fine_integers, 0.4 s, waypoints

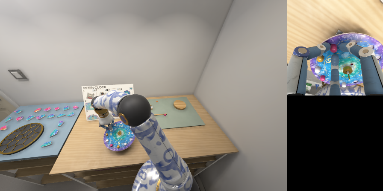R 430 344 87, 0 -2 -100, 3 -100 2, 23, tips 0 -20 146, 16 10 146, -17 9 146. Base. Camera 25 142 704, 77 -8 -64, -10 -99 0
43039,34405,8694,31189,397,33,2290,0,-2017,14611,1636,952,14603,-1691,922,14599,0,0,0

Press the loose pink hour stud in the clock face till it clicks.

43169,35439,9867,28483,372,140,1548,0,-1672,14597,1433,801,14653,-1313,748,14639,-5,6,1
